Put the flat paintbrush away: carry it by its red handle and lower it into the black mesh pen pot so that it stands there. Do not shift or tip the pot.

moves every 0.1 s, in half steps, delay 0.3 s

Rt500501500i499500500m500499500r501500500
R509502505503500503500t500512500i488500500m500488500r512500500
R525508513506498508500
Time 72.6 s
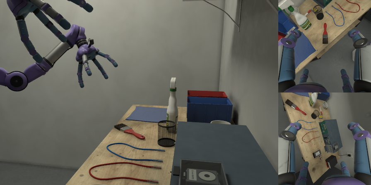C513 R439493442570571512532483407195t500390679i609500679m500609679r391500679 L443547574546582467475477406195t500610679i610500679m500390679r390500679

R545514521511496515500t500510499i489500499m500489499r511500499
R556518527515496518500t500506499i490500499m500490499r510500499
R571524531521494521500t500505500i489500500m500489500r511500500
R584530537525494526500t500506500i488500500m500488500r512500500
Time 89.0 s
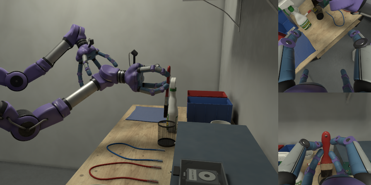C513 R526542507597503476481571432034t500478677i538500678m502531677r483499677 L443547574546582467475477406195t500610679i610500679m500390679r390500679

R502512504
R503524507504500498500i480490490r516510490
R501536508
R500544504501500497500
R501554502
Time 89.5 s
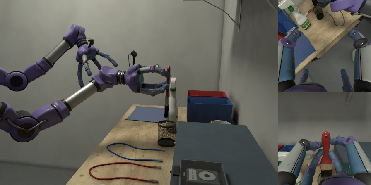C513 R526543507597502476482571432034t500478677i538500678m502531677r483499677 L443547574546582467475477406195t500610679i610500679m500390679r390500679

R504562500500500500500
R508562499t500510495i480489491m490482491
R512562497
R512556497
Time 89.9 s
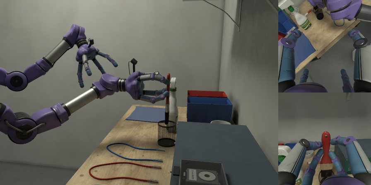C513 R526552508597501476483572433034t500478677i538500677m502531677r483500677 L443547574546582467475477406195t500610679i610500679m500390679r390500679

R510550498
R506540499
R504534498
R502526499
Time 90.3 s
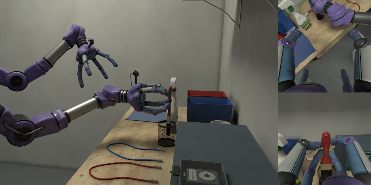C513 R529565507597501476483572433034t500478677i538500677m502531677r483499677 L443547574546582467475477406195t500610679i610500679m500390679r390500679

R500518500
R498510501
R498506501m489482490r516511490
hold
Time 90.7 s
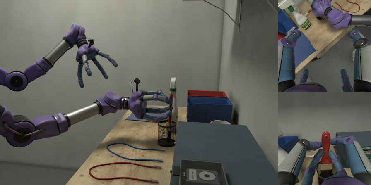C513 R530573507597501476483572433034t500478677i538500677m502531677r483499677 L443547574546582467475477406195t500610679i610500679m500390679r390500679

hold
Rr515511491
Rt500509495i482490492m489484491r514510492
Rt500507496i485491493m490486493r511509493
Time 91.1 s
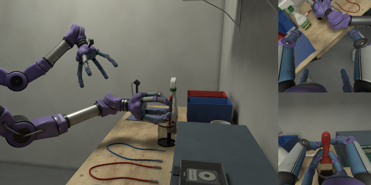C513 R529574507597501476483572433034t500477677i538500677m502531677r483499677 L443547574546582467475477406195t500610679i610500679m500390679r390500679

Rt500505498i489496496m493490496r508504496
Rt500502499i496498499m498497499r503502499
Rt500499500i501500500m500501500r499500500
Rt500498500i502499500m500503500r498501500
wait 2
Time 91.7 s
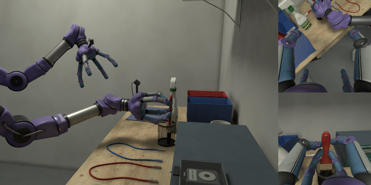C513 R529574507597501476483572433035t500477678i539501678m502531677r483498678 L443547574546582467475477406195t500610679i610500679m500390679r390500679

Rt500492500i505499500m499506500r492501500
Rt500486500i510499500m498511501r479501500
Rt500486501r481501501
Rt500493501i502500501m499503501r488501501
